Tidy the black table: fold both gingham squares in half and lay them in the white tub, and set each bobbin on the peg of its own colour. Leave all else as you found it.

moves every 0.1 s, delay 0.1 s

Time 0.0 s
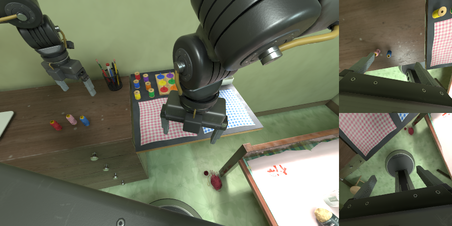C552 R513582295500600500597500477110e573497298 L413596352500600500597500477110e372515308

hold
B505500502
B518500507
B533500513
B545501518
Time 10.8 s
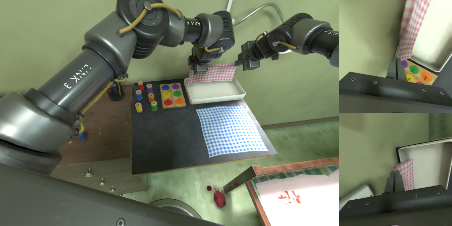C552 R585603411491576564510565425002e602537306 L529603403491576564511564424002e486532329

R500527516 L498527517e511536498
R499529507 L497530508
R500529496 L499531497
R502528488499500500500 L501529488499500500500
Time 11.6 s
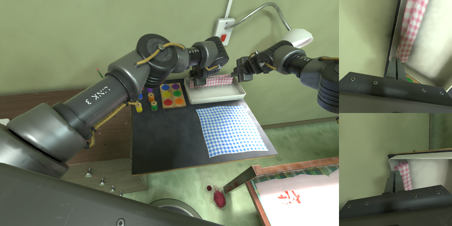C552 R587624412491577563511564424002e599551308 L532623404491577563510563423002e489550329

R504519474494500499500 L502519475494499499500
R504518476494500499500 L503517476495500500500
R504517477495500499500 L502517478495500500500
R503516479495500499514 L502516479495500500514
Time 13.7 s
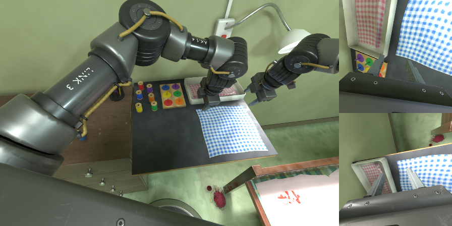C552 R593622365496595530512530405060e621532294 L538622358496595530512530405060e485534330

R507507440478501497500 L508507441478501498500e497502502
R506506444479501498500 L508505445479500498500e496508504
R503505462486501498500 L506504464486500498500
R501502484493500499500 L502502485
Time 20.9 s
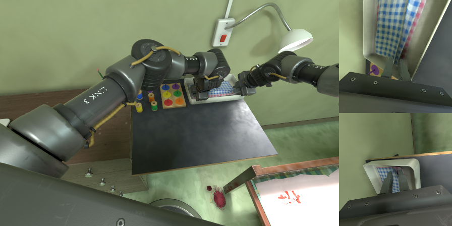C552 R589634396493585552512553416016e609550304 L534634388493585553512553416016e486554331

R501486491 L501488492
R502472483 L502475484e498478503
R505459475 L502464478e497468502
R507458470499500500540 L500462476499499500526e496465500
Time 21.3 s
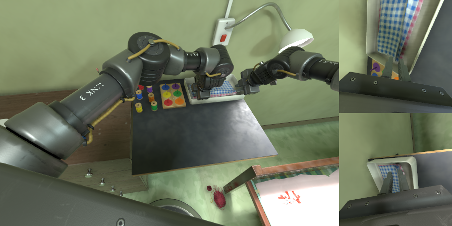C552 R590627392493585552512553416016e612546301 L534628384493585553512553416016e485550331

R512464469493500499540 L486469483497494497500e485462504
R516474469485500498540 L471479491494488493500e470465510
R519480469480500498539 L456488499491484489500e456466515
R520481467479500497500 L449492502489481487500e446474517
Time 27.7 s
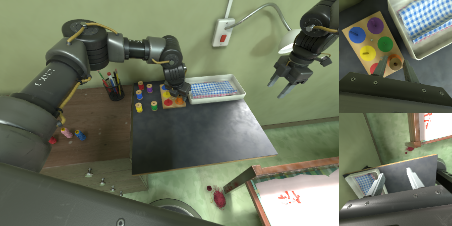C552 R609603359500600500514500401060e610520297 L514631378518594528585500447043e445547344

L482465495e478475499
L466484490500500500500e463486499
L454497488
L449501488
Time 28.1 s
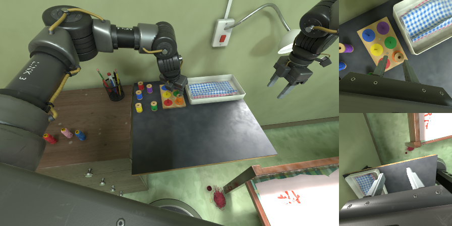C552 R609603359500600500514500401060e610520298 L507620377518594529585500447043e437539344

L447503487
L448503486
L449503486e450501488
L449503486500500500500e451501485
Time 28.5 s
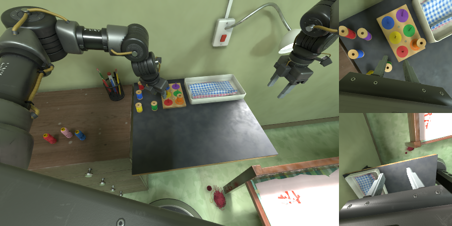C552 R609602359500600500514500401060e610520297 L486621371518594529585500447043e416540341

L448504486e448501481
R500500500 L451504487
L468502492
hold
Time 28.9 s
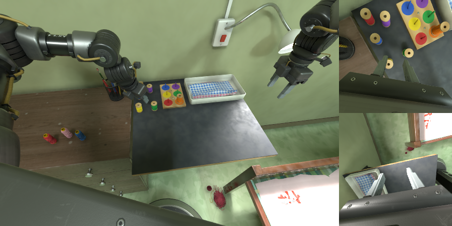C552 R609603359500600500514500401060e610520298 L468622366518594529585500447043e396540334

hold
hold
hold
L499512500
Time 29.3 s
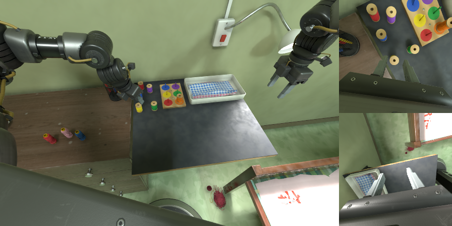C552 R609603359500600500514500401060e610520297 L463622365518594529585500447043e393541333

L499524500
L500531500
L500528501500500500460
L500518500500500500460
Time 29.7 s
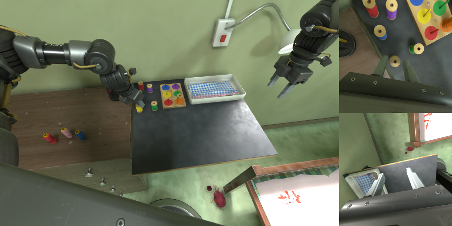C552 R609602359500600500514500401060e610520298 L463628365518594529585500447043e394546334

L500508499500500500460
hold
hold
L500500500500500500467
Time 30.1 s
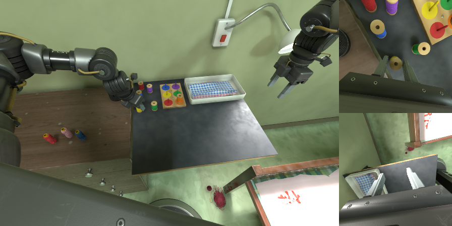C552 R609602359500600500514500401060e610520298 L463635365518594529585500447033e394549334

hold
hold
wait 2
L500477500e499484499
L502455501e500469498
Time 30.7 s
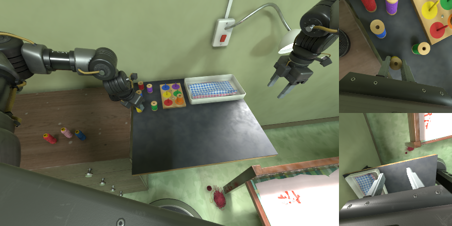C552 R609603359500600500514500401060e610520298 L463635365518594529585500447029e394549334

L509450506e505465500
L518463512e518476506
L531479523e532487513
L542493531500500500500e543494517
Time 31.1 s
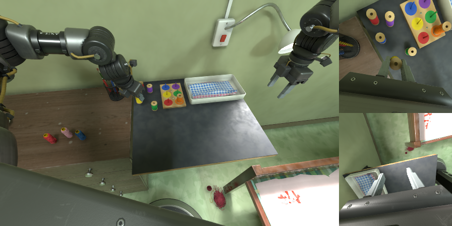C552 R609602359500600500514500401060e610520298 L466618368518594529585500447029e397538334

L547501535
L548501536
L548501535
L544503532
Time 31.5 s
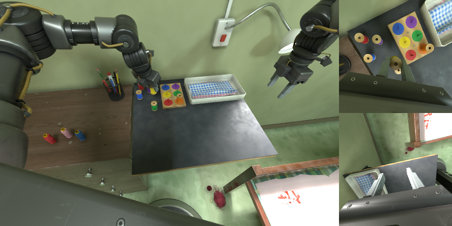C552 R609602359500600500514500401060e610520297 L483617380518594528585500447029e416537341

L531511523
L517517513
L505514505
hold
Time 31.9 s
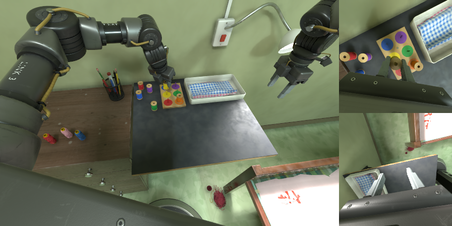C552 R609603359500600500514500401060e610520297 L496621390518594528585500447029e431541344

hold
hold
hold
L500507499
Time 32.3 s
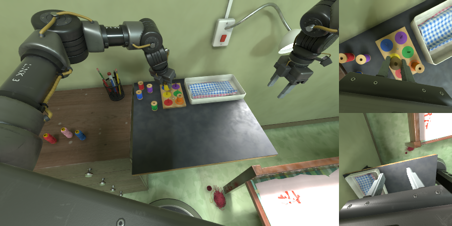C552 R609602359500600500514500401060e610520298 L497622391518594529585500447029e432542344

L500514499
L500522499
L500523499e503511501
L500517500
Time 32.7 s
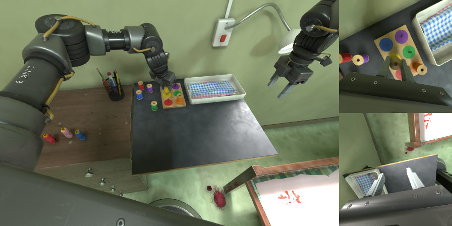C552 R609602359500600500514500401060e610520298 L497627390518594529585500447029e432545344

L500508500501500500514
hold
L500500500500500500500
hold
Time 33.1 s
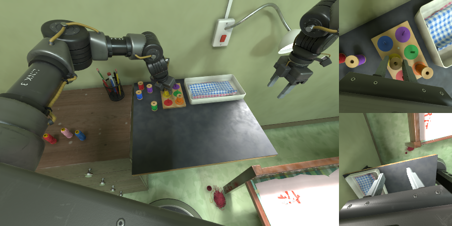C552 R609603359500600500514500401060e610520298 L497632390518594529585501447043e433547344

hold
hold
L500481499
L498465500
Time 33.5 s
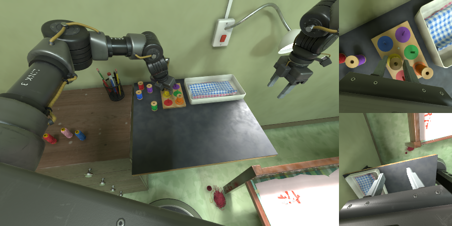C552 R609603359500600500514500401060e610520298 L497632390518594529585500447043e433547344

L487467505500497500500
L475482509500495500500
L464495515500492500500
L457501518500491500500
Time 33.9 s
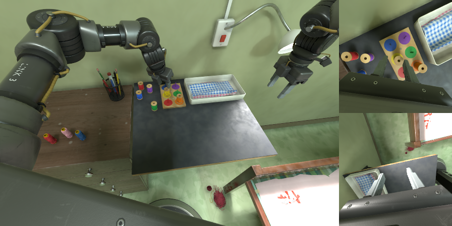C552 R609603359500600500514500401060e610520298 L494622392517594530586500449043e428541344

L455505518500491500500e475500496
L458504516500492500500
L474502510500495500500
L489501504
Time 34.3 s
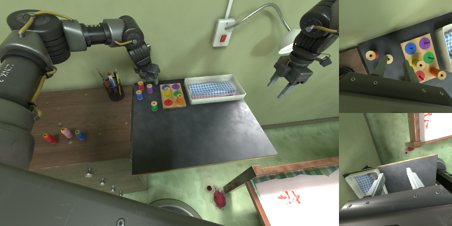C552 R609603359500600500514500401060e610520297 L476622399513594532592500461043e419541342

L499500501
hold
hold
L500512500
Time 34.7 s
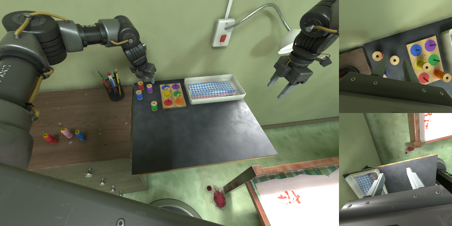C552 R609603359500600500514500401060e610520297 L473622400513594532593500462043e417542342

L500525500
L500531500
L500527501500499500460
L500518500500499500460
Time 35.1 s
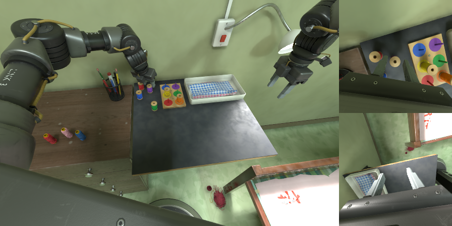C552 R609603359500600500514500401060e610520298 L473630400513594532593500462043e418547342

L500508499500500500460
L500502499500500500470
L500502499500500500500
hold
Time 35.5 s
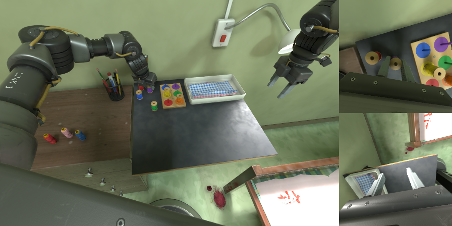C552 R609603359500600500514500401060e610520298 L473634400513594532593500463029e419550343

hold
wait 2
L500481500
L501461500e497475498
L507451501e504469499
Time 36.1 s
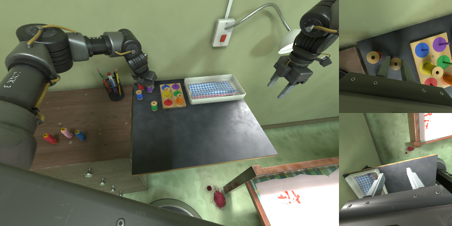C552 R609603359500600500514500401060e610520297 L473630400513594532593500463029e418549342

L515459501e513474500
L531476505e532485504
L545492509
L553501511
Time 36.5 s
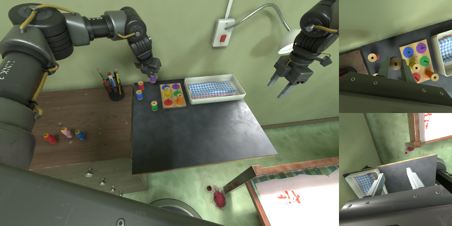C552 R609602359500600500514500401060e610520298 L481616402513594532593500463029e423538343

L555502510
L553502509
L549503508
L533510505
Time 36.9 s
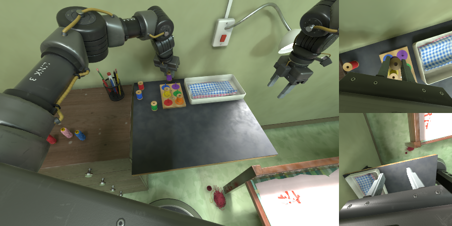C552 R609602359500600500514500401060e610520298 L502617406513594531593500463029e447540344

L517516503
L505514502
hold
hold
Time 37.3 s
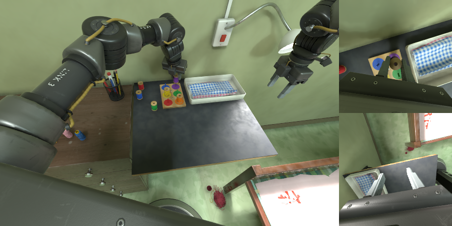C552 R609603359500600500514500401060e610520297 L509622407513594532593500463029e459545342

hold
hold
L499506499
L499512499
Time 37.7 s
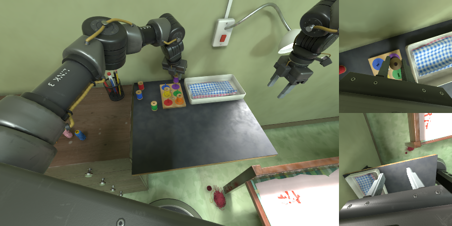C552 R609603359500600500514500401060e610520298 L509622407513594532593500463029e459545342

L499520499
L500522500
L500517500
L500509500500500500513
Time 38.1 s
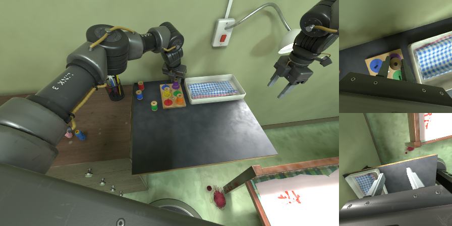C552 R609603359500600500514500401060e610520298 L509630407513594532593500463029e459549342

hold
hold
hold
hold
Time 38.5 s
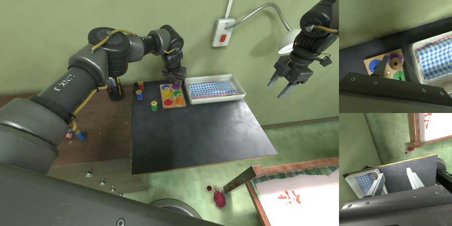C552 R609602359500600500514500401060e610520298 L509631407513594532593500463042e459551342

hold
L499478499e494482502
L496460495500501500500e486470502
L486464481500503500500e465471505
L475486464500505500500e444484506
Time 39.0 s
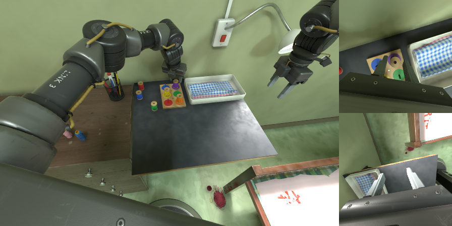C552 R609603359500600500514500401060e610520297 L508624406513594532593500463042e457545342

L466499455500506500500e434492504
L464503452500506500500e437496500
L465504451499506500500e445499497
L466505450499506500500e447501494
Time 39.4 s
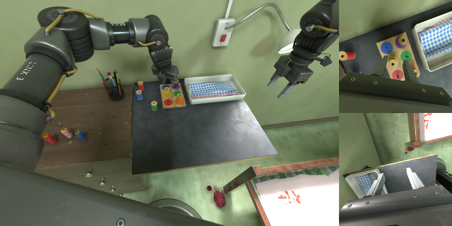C552 R609602359500600500514500401060e610520297 L497620390515594532590500456042e434540344

L466505450499507500500e451502492
L467505453499506500500e458502491
L478503469499504500500
L490502487
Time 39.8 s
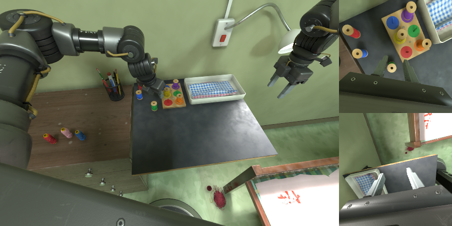C552 R609603359500600500514500401060e610520298 L484622371518594530586500448042e414541341

L499501498
hold
hold
L500512500
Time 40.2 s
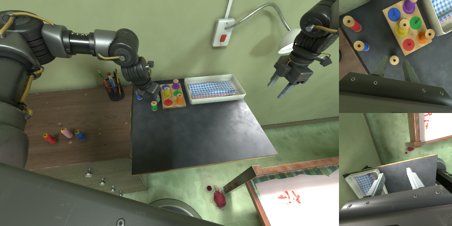C552 R609603359500600500514500401060e610520298 L481622368518594529585500447042e411541340

L500525500
L500532500
L500528500500500500460
L499518500500500500460
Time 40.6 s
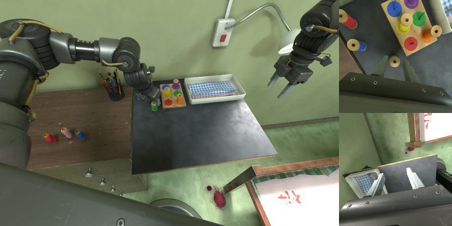C552 R609602359500600500514500401060e610520298 L482630368518594529585500447042e412546341

L500507500500500500460
L500502499
hold
hold
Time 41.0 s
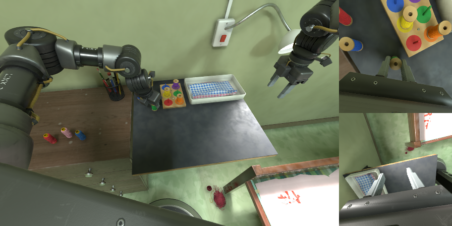C552 R609602359500600500514500401060e610520298 L482634368518594529585500447029e412549341

hold
hold
L500480500e499483499
L501460500e498470498
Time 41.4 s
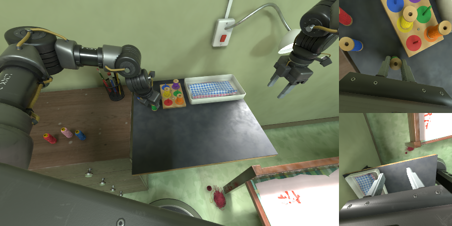C552 R609602359500600500514500401060e610520298 L482634368518594529585500447029e412549341

L506451505e505467499
L513461510e513475501
L526477521e527486505
L537492530e541496508
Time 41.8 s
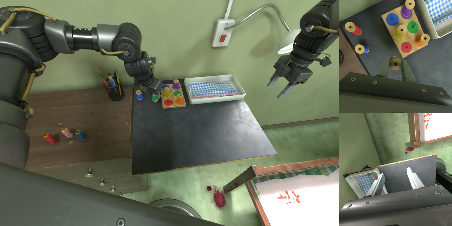C552 R609603359500600500514500401060e610520298 L485618371518594529585500447029e414539341

L543501535e548502508
L544502536501500500500e551504506
L543502535e552504503
L540503532
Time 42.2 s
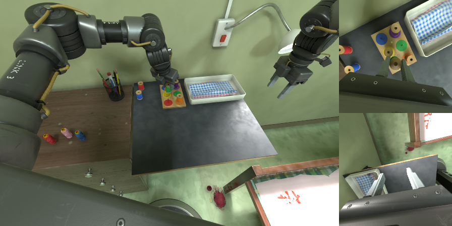C552 R609603359500600500514500401060e610520297 L502617384518594528585500447029e431538343

L528510523
L514517512
L504514504
L500506501
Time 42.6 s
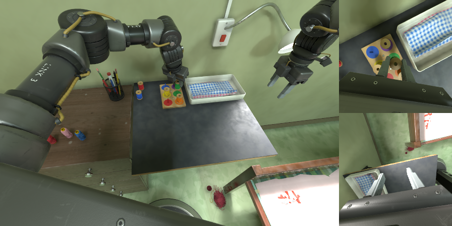C552 R609603359500600500514500401060e610520297 L511622392518594529585500447029e447541344

hold
hold
hold
L500505500
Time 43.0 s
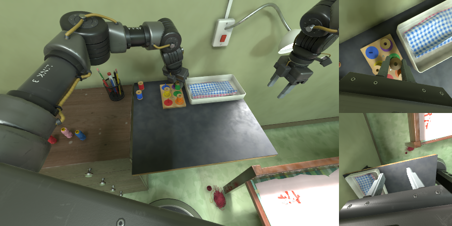C552 R609603359500600500514500401060e610520298 L511622392518594529585500447029e447543344

L500511500
L500519500
L500522500
L500518500
